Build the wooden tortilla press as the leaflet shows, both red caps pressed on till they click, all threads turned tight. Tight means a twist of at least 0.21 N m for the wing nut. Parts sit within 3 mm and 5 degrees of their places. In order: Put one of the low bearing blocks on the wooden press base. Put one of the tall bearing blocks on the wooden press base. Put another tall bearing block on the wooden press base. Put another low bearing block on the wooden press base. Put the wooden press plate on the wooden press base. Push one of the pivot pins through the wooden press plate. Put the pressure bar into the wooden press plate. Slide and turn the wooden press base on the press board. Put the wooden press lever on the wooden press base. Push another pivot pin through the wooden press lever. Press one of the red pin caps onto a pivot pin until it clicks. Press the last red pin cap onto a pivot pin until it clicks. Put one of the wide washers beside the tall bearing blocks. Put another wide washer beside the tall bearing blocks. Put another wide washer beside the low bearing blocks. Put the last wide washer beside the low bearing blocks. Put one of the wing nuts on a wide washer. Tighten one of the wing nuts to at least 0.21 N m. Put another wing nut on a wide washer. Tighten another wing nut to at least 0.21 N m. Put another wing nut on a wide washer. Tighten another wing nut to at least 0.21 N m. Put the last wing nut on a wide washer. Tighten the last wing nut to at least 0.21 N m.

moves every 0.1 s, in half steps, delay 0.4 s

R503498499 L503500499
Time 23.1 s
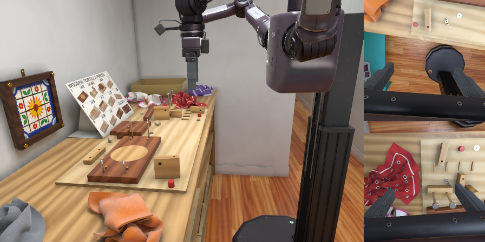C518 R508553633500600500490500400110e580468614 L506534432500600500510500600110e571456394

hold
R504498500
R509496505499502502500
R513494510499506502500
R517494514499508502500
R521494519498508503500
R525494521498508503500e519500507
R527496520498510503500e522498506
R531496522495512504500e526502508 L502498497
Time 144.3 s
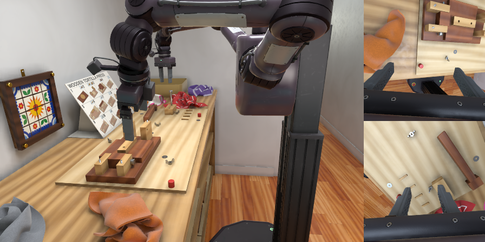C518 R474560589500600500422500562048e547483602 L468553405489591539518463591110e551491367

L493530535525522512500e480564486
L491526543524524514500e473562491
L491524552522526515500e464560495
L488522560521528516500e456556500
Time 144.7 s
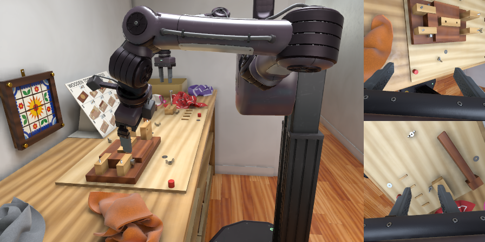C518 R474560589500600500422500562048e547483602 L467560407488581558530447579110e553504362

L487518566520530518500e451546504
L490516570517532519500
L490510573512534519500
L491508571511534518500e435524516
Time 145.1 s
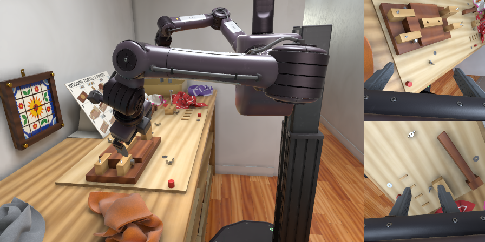C518 R474559589500600500422500562048e547483602 L464566417493568573550439561110e548517360

L492504569510534519500e438508520
L493500568506536522500e434496522
L495502561501534522500e438488527
L494500554499532522500e443480527
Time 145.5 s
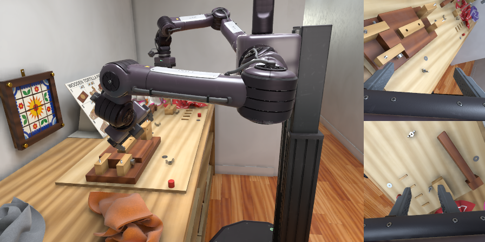C518 R474560589500600500422500562048e547483602 L462569430502559581569441541110e537526362

L496498546497532521500e444476530
L497496537495530520500e450468531
L495496529492528521500e456460532
L491498520488526521500e459456532
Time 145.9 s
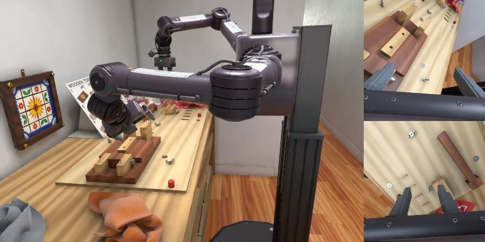C518 R474560589500600500422500562048e548483602 L460570444515556581585451518110e524525366

L488504514482524520500e458448541
L484508504473520519500e460444546
L478508494466516519500e465438549
L475506483462514517500e468438551
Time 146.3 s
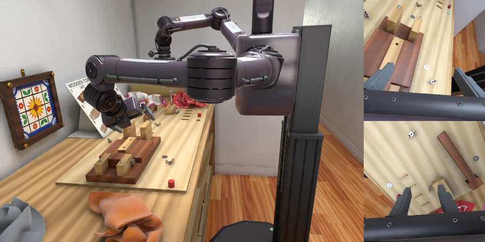C518 R474560589500600500422500562048e548483602 L458570453525564573595468496110e514518372

L471500474461510519500e474438552
L468494468463508520500e483440550
L469486461464506518500e490442550
L471480458467506518500e494448547
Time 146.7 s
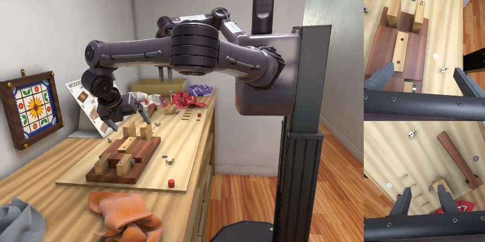C518 R474560589500600500422500562048e548483602 L453571453524581553597479487110e506506381

L473476459470504515500e496454544
L475474460473502515500e498460540
L477474464476502514500e501466535
L481476468480502511500e501472531
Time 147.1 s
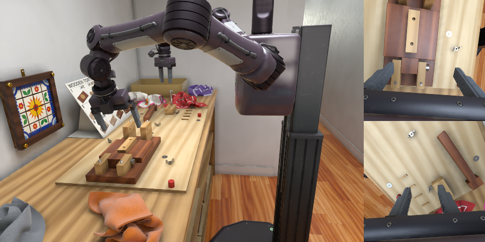C518 R474560589500600500422500562048e548483602 L446570446514595528598489486110e503493391

L487478474483500509500e498478527
L491480479487500506500e500484521
L495486485491500504500e498490515
L498492492e497494512
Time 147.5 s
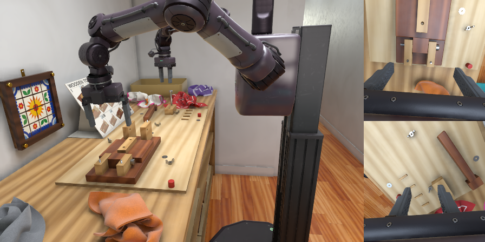C518 R474560589500600500422500562048e548483602 L440564437504600509599497485110e505484398

hold
hold
hold
hold
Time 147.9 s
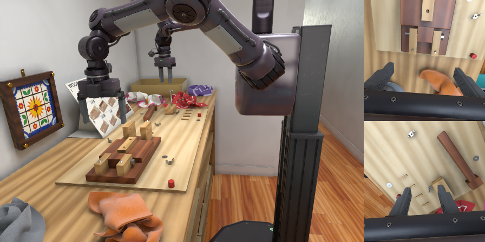C518 R474560589500600500422500562048e548483602 L437561434500600500599500485110e505480401

hold
L505500499
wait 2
L503498499
hold
R501500498500500500540 L503500499500500500490
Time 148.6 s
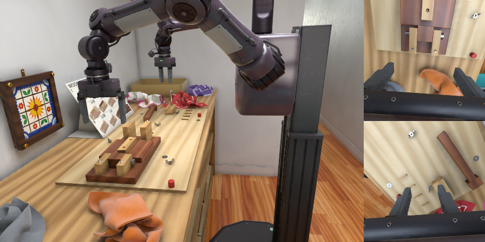C518 R474560589500600500422500562048e548483602 L438561433500600500599499485110e506480401

R497502482500496500540 L503514499
R491506460500494500540 L503536499
R483514433500488500540 L501564498
R476520410500484500540 L501588498501500503500e473550482
R471522398500482500534 L501590498e474556481
R471520398500482500500 L502576497e477554484
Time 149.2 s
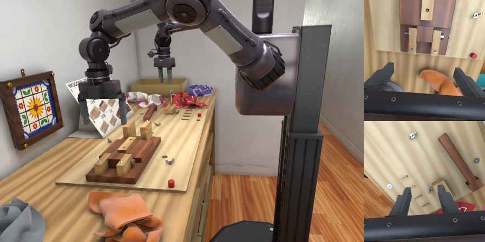C518 R473560587500600499420500561048e547483601 L438563434501600500599499485110e505480401

R473520399500482500500 L503552499e482540492
R473520399499482502500 L504532500
R473522399499482502500 L503514502
R474522402499482502500
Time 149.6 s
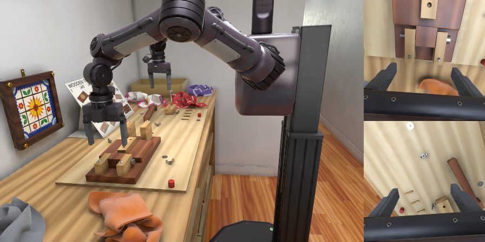C518 R467565567500600500414500551100e538482595 L438581433500600500599500485100e501489397

R472522401499482502500
R472522401500482500500
R472522401500482500500
R472520401499482502500 L503498499
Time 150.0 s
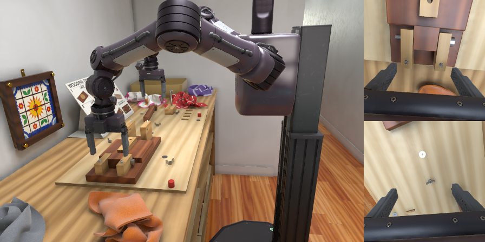C518 R460570545500600500408500538100e526482584 L438588433500600500599500485100e499495395

R476518410499482502500e467516417
R481516425499486502500
R487512446499490502500
R493506468499494502500
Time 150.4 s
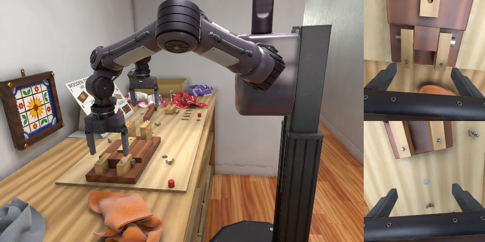C518 R453575523500600500403500525100e514485568 L438588433499600500599501485100e499495395

R498502487500496500500
R501500498
hold
hold
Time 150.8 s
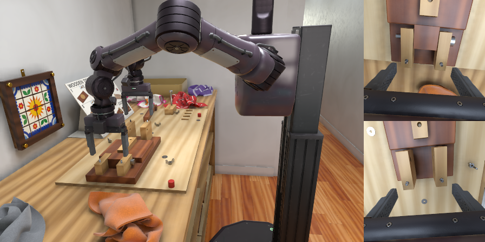C518 R449578508500600500401500516100e509488553 L438588433499600500599501485100e499495395

R503498502
hold
hold
R503498506 L501496503
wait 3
